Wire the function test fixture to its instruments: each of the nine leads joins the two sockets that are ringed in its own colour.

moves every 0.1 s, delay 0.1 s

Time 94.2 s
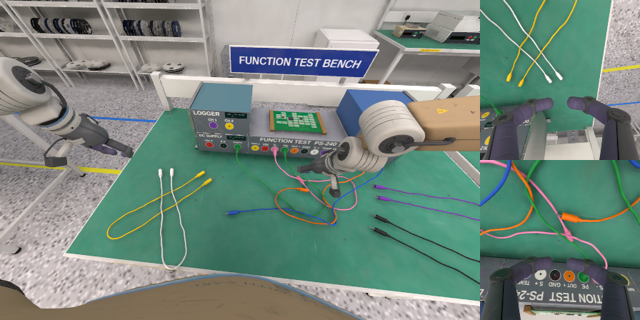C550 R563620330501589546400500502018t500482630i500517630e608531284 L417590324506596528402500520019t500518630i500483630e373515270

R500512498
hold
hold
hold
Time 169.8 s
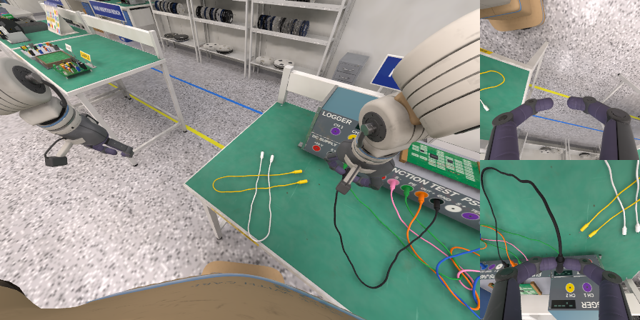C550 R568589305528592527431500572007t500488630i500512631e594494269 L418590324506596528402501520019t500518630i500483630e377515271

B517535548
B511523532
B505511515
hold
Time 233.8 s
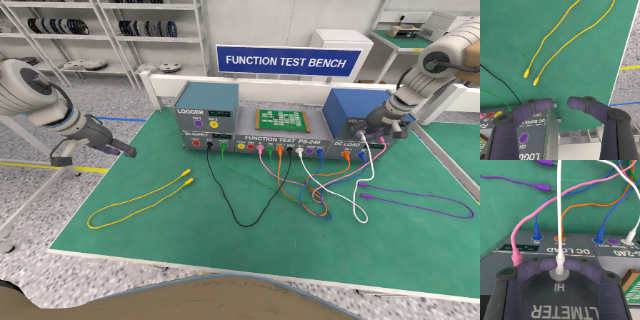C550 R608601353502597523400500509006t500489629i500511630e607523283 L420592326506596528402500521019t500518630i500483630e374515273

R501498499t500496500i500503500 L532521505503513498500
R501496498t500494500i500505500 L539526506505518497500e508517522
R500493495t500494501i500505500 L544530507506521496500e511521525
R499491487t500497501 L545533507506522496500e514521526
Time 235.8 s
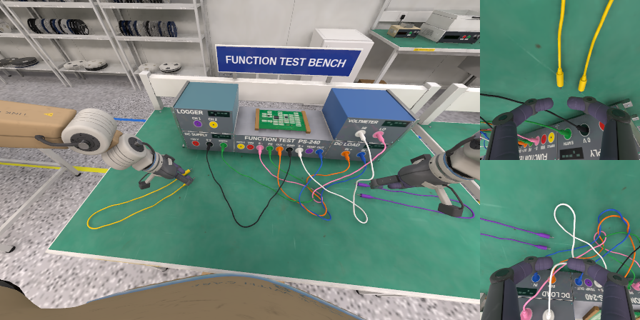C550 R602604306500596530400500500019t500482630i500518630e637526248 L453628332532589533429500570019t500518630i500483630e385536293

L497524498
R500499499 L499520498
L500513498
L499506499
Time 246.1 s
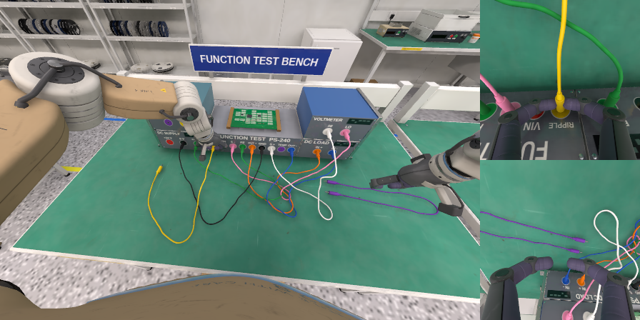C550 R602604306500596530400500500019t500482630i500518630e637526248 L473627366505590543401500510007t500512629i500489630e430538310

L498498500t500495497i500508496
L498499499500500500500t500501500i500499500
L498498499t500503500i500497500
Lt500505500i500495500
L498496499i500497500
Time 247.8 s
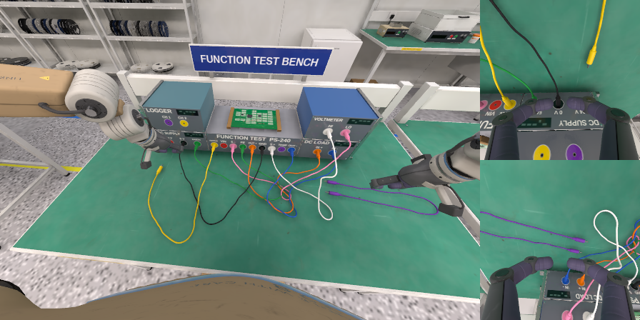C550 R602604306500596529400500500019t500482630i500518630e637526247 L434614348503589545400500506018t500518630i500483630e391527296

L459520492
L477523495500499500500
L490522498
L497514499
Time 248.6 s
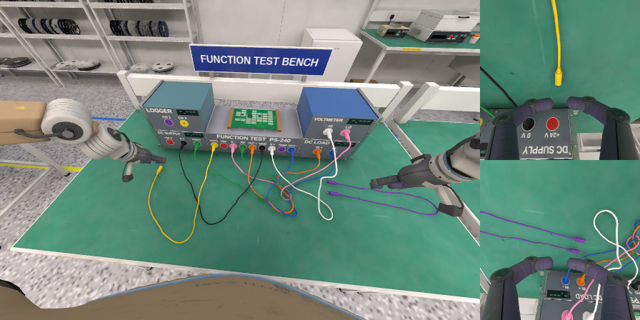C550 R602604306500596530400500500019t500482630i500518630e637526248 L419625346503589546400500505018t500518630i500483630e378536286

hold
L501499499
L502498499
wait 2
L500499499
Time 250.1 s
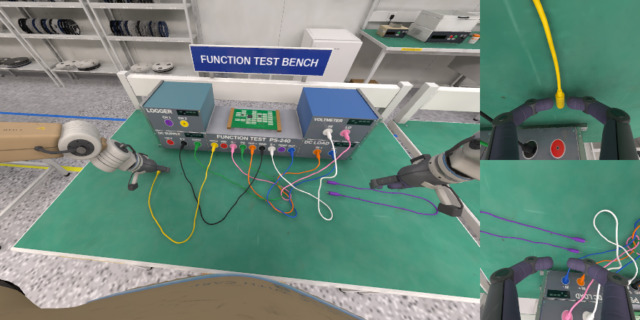C550 R602605306500596530400500500019t500482630i500518630e637527248 L420638346507589545401500514018t500518630i500483630e378544286

hold
Lt500501501i500499501
hold
Lt500496501i500504501
hold
Li500505501
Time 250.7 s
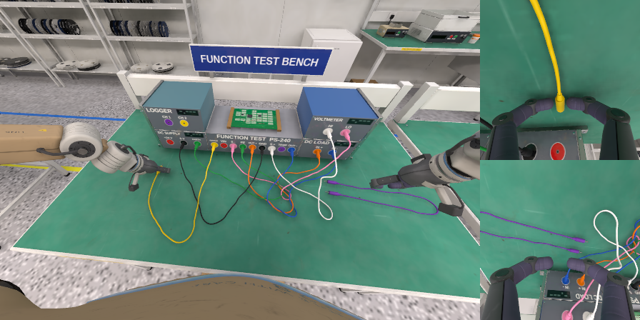C550 R602604306500596530400500500019t500482630i500518630e637526248 L420638346506589546401500514017t500517629i500484630e377545286

Lt500497500i500505500
Lt500502500i500501500
Lt500495496i500511494
Lt500487492i500520486
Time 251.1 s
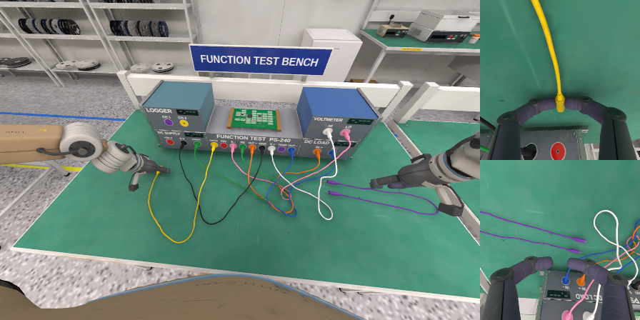C550 R602604306500596530400500500019t500482630i500518630e637526248 L420638346507589546401500514010t500514629i500488630e377545286

Lt500482488i500526480
Lt500483489i500525481
Lt500482488i500527480
hold
hold
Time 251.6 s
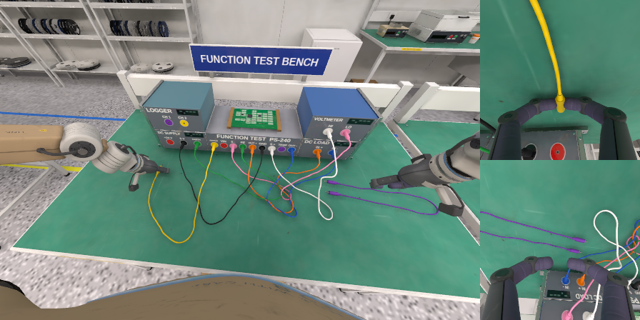C550 R602604306500596530400500500019t500482630i500518630e637526248 L420639346507589546401500514007t500513629i500489629e377545286

L500499499
L500498499
L500493499
L500485499t500483489i500526481
L501475499t500487491i500521485
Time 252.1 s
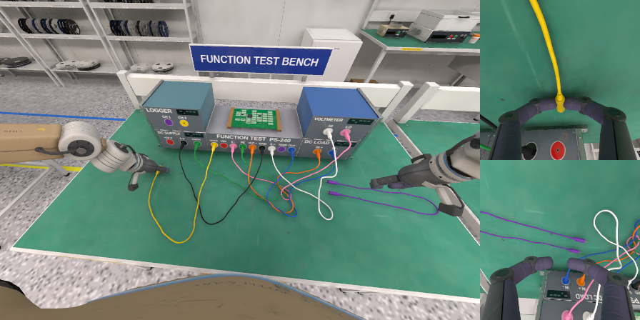C550 R602604306500596529400500500019t500482630i500518630e637526248 L420637346507589546401500514007t500512629i500489630e377544286

L503466498499500500500t500490494i500516490
L509458495498499500500t500491495i500515491
L518451492498499501500
L529452488497499501500t500489493i500518488e519469515
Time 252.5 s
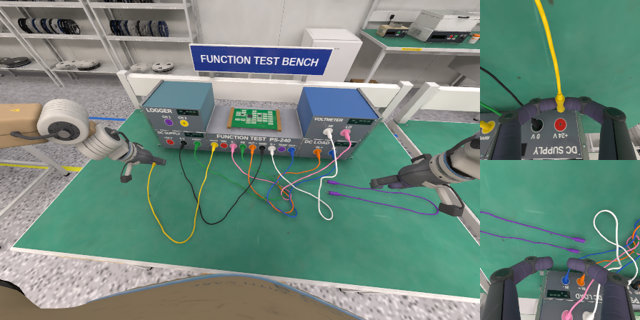C550 R602604306500596530400500500019t500482630i500518630e637526248 L423622344507589545401501513007t500512629i500489630e376539285

L540460484497498501500t500487492i500520486e529468522
L546465488497498501500t500485490i500523483e537470526
L544468499496499501500t500484489i500525481e541475525
L536473514496499500500t500482487i500527478e538479520
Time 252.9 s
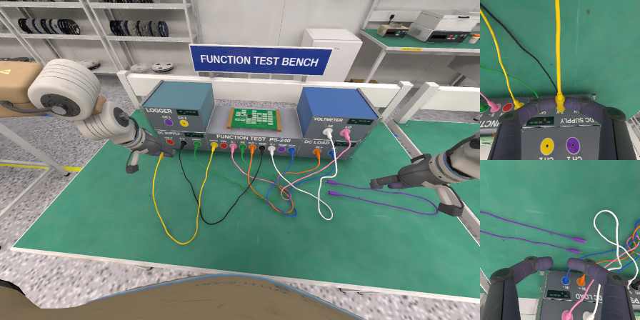C550 R602604306500596530400500500019t500482630i500518630e637526248 L438606340505591542401500511007t500512629i500489630e386527292

L521481527497499500500t500485490i500524483
L509490530t500489492i500519487
L503497526t500492495i500514491
L501501517t500490494i500516490
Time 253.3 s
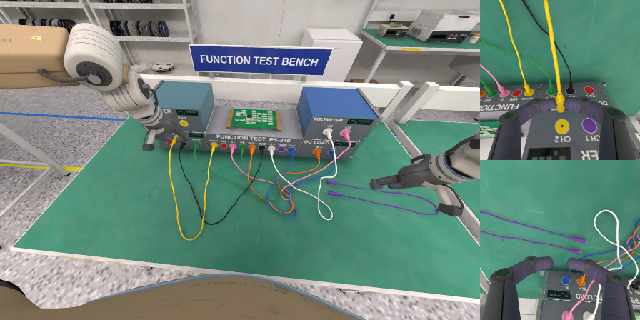C550 R602605306500596529400500500019t500482630i500518630e637526247 L447600351504593538401500510007t500512629i500489630e398521298

Lt500492496i500514492
L499499501t500492495
hold
hold
hold
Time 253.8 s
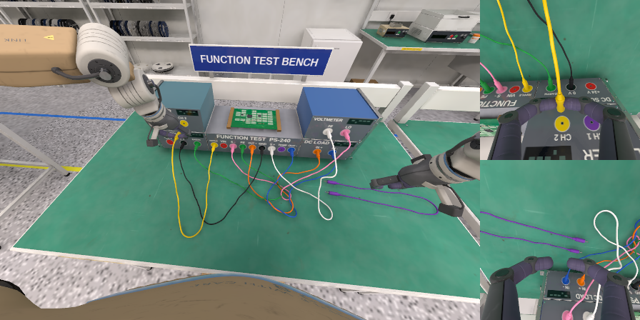C550 R602604306500596530400500500019t500482630i500518630e637526247 L447601354504592538401500510007t500512630i500489630e401522300

hold
L498499498
hold
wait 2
L500497506503500500500
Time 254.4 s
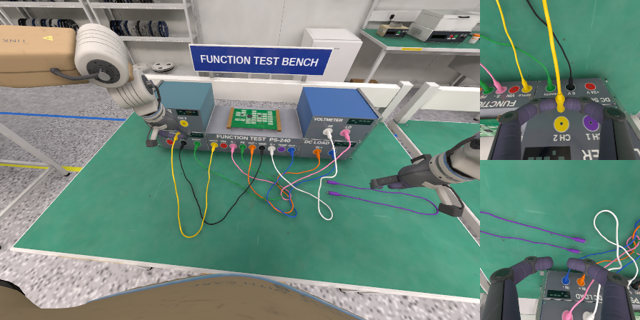C550 R602604306500596530400500500019t500482630i500518630e637526247 L447601354504592538401500510007t500512630i500489630e400522300

L501496513506500499500
L502498516505500499500
L501500516
L501501513
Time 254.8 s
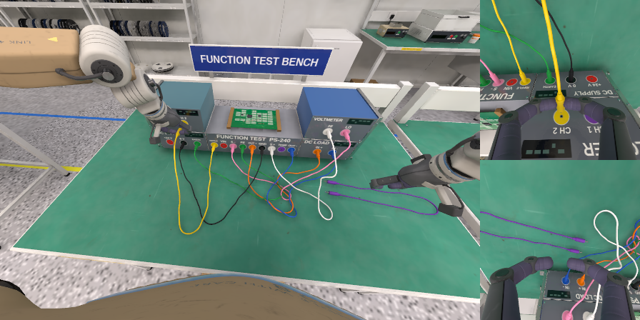C550 R602604306500596530400500500019t500482630i500518630e637526247 L447600360505590543401500510007t500512630i500489630e401522300

L501501510
L500500508
L499499507
L500499506
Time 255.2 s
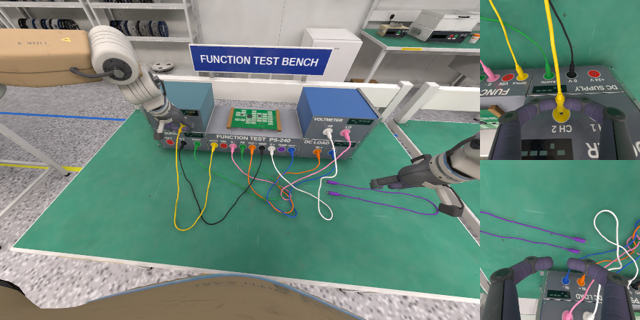C550 R602604306500596530400500500019t500482630i500518630e637526247 L448601364505590543401500510007t500512630i500489630e403524302

L500499505
L500499504501500500500
L500498505t500490494i500516489
L500498505t500488493i500519487
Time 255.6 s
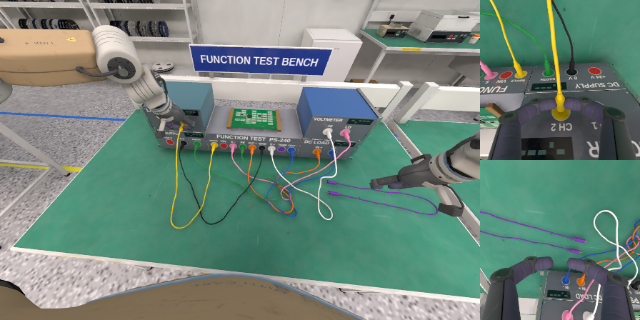C550 R602604306500596530400500500019t500482630i500518630e637526248 L448601367505590544401500510007t500512629i500489630e405524303

L500498505t500486491i500522484
L500498505t500485490i500524482
L500498506t500483488i500526479
L500498507t500482487i500527478
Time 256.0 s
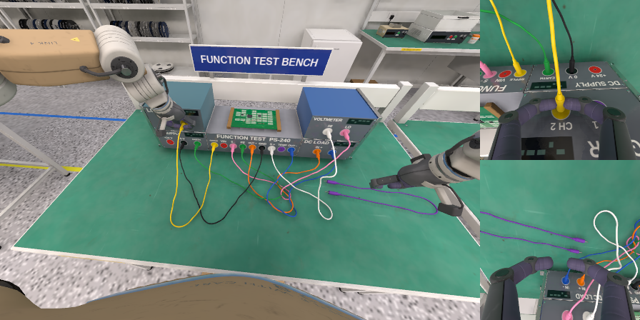C550 R602604307500596530400500500019t500482630i500518630e637526248 L448601368505590544401500510007t500512629i500489630e406524304

L500498508
L500498506
L500498507
L500499507
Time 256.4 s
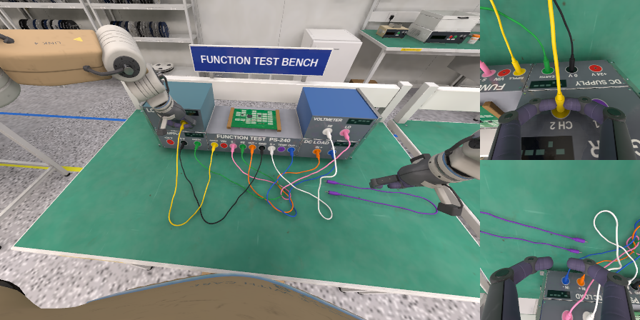C550 R602604307500596530400500500019t500482630i500518630e637526249 L448601369505590543401500511007t500512629i500489630e407525304

L500499506
L500499504
L499498501
hold
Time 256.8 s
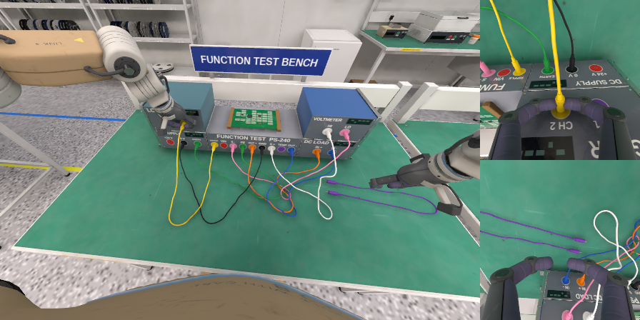C550 R602605307500596530400500500019t500482630i500518630e637526249 L448601369505590544401500511007t500512629i500489630e407525304

hold
hold
R491492497 L499498500t500491494i500516491
R482486496500499500500 L498499499t500500499i500501500
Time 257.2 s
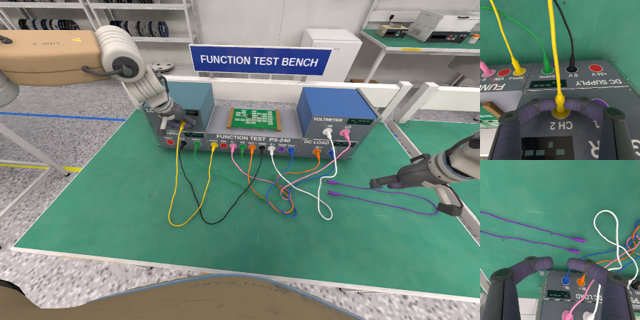C550 R602604306500596529400500500019t500482630i500517630e637526248 L448601369505590544401500511007t500512629i500489630e406525304

R473480495500493500500 L498498499t500502500i500498500
R467476494500487500500 L498497499t500504500i500496500
R460470493499483500500e484471511 L498496498t500504500i500496500
R457468492499481500500e481467510 L499494495
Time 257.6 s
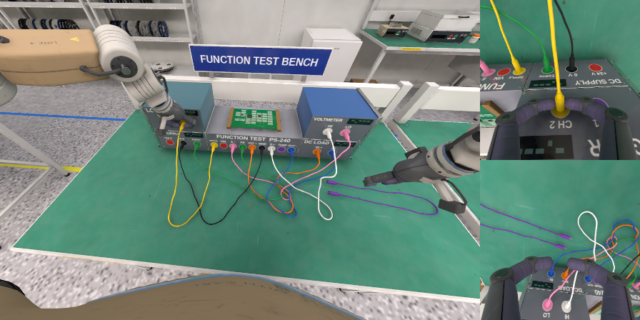C550 R590596304496595529401500487019t500482630i500517630e634521251 L448601369505590544401500510013t500515629i500486630e406524303

R460470492500482500500e482472509 L499492489500501500500i500498500e499492496
R465474492500485500500 L499490482499503501500t500501501e494492495
R472480494500490500500 L498486471497509502500i500499500e488489491
R480485496500494501500 L497482462495516503500
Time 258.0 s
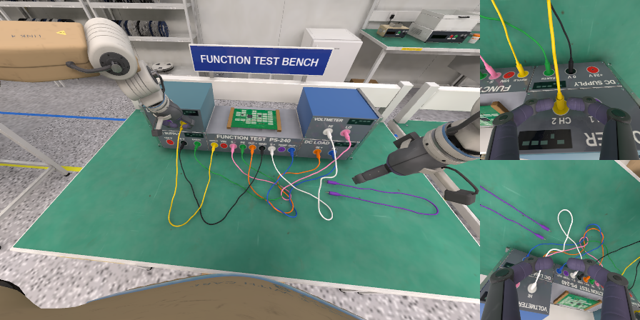C550 R574585302491596528406501465018t500482630i500517630e627509254 L448598363505590543401499513018t500518629i500484630e404522301

R488491497500497501500 L496479450494523503500
L496478441493528503500
L497479436494530503500
L498481438494530503500e475491476
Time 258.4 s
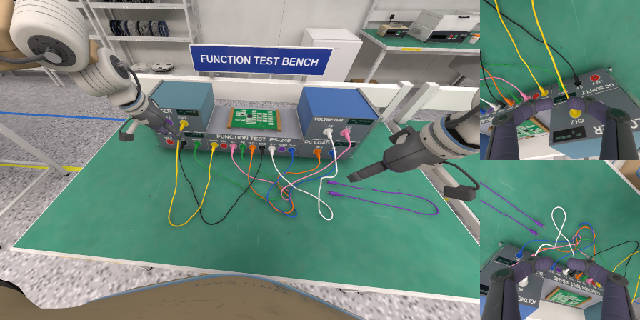C550 R570582301489596527408500461018t500482630i500517630e624506256 L447589342514593533411497546018t500518630i500483630e393516293

L498484442494528502500e478492477
L499486451495523500500
L499489462497516500500
L499492472498510500500
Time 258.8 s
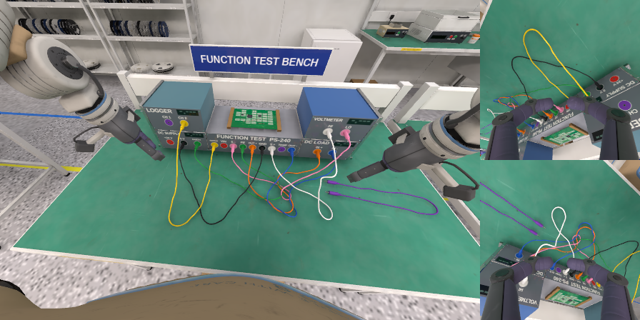C550 R570582301489596527408500461018t500482630i500517630e624506256 L446584320522595521433499575018t500518630i500483630e383514283

L500495484
hold
L500499498
hold
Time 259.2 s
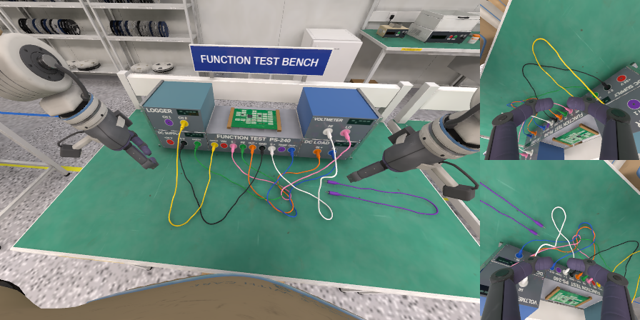C550 R570582301489596527408500462018t500482630i500517630e624506256 L446582314523595519438500578018t500518630i500483630e380514280

R500499499
R500504499e504521510 L501504499e501518509
R500512499e506544519 L501512499e501539517
R500518499e504550519 L500518500e501543515
R500518499e501537511 L500518500e501531507
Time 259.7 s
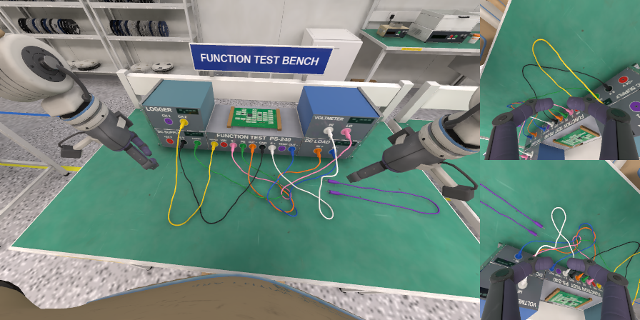C550 R570582301489596527408500461018t500482630i500517630e626512260 L446583314524595518438500578018t500518630i500483630e380519284

R500512498e500520504 L500512498e501516502
hold
hold
hold
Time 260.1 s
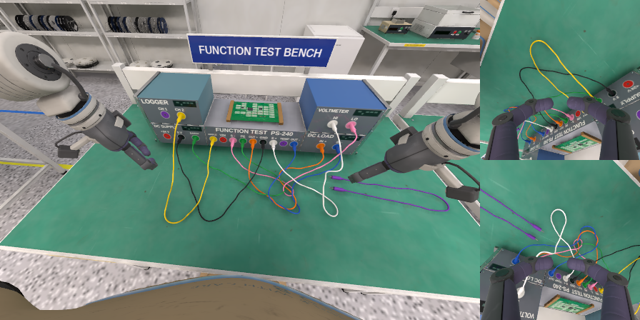C550 R570581300489596527408500462018t500482630i500517630e626516261 L446582313524595519438500578018t500518630i500483630e380521284

hold
hold
B500500499
B500500494
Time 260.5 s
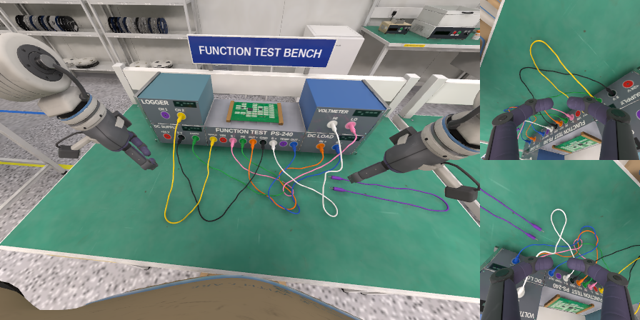C550 R570582301489596527408500462018t500482630i500517630e626516261 L446582314523595518438500578018t500518630i500483630e380521284

B501500486
R500499499 B502501477
B503501468
B503501460
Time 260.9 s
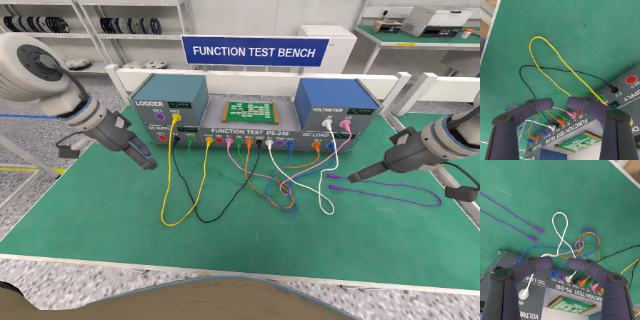C550 R570582301489596527408500462018t500482630i500517630e626516262 L446582314523595519438500578018t500518630i500483630e380521285

B504501452
B504502444
B504502439
B505502432
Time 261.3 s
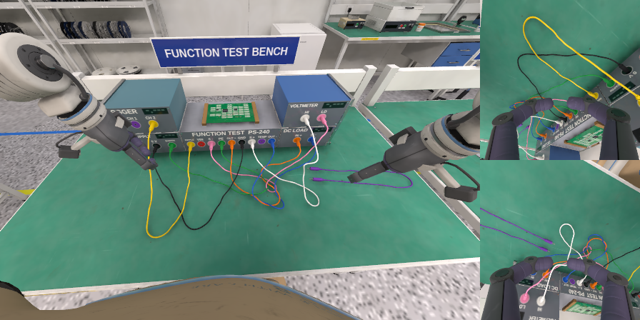C550 R570582301489596527408500462018t500482630i500517630e626516262 L446582314523595518438500578018t500518630i500483630e380521284

B506502427
B506502422
B506502420
B507502417
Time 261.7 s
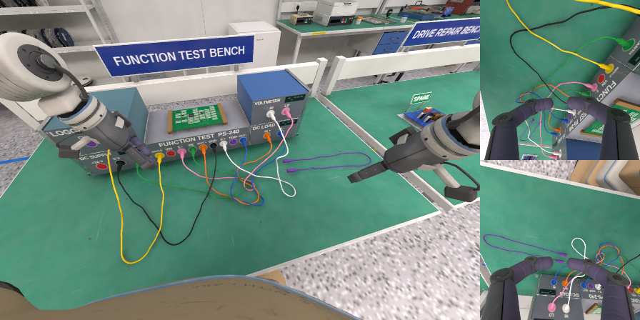C550 R570582301489596527408500462018t500482630i500517630e626516261 L446582314523595518438500578018t500518630i500483630e380521284

B507503416
B506503414
B506502415
B507502419
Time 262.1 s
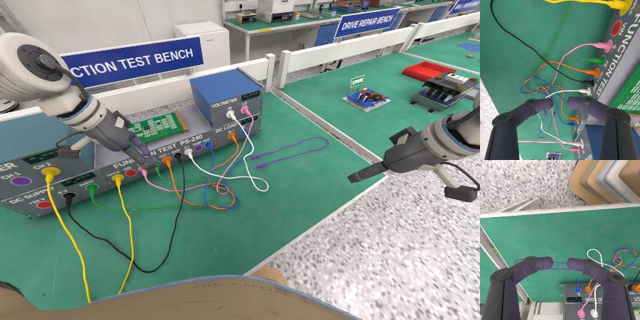C550 R570582301489596527408500462018t500482630i500517630e627516258 L446582314523595518438500578018t500518630i500483630e382521288

B507502418
B506502424
B505502429
B505502433
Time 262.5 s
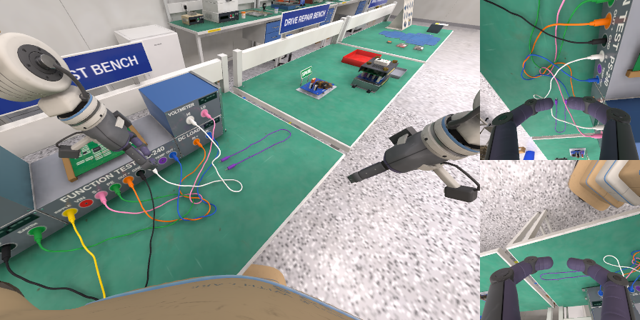C550 R570582301489596527408500462018t500482630i500517630e626516261 L446582313523596518438500578018t500518630i500483630e380521284

B504502440
B504502446
B504501452
B503501460
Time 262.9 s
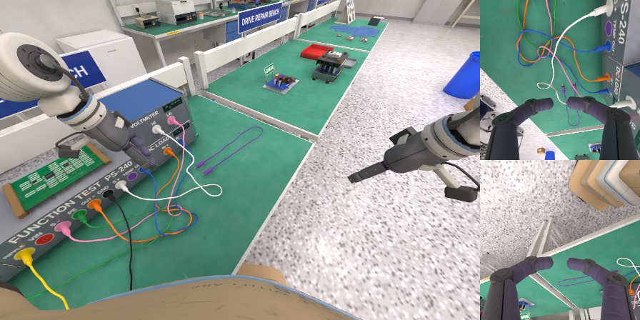C550 R570582301489596527408500462018t500482630i500517630e626516261 L446582314523595518438500578018t500518630i500483630e380521284

B502501469
B502501479
B501500488
hold
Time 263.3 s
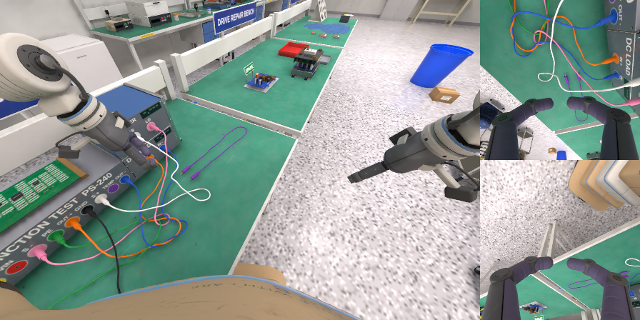C550 R570582301489596527408500462018t500482630i500517630e626516262 L446582313523595518438500578018t500518630i500483630e380521284

hold
hold
hold
L496499498496496494500t500496500i500503500e489504490
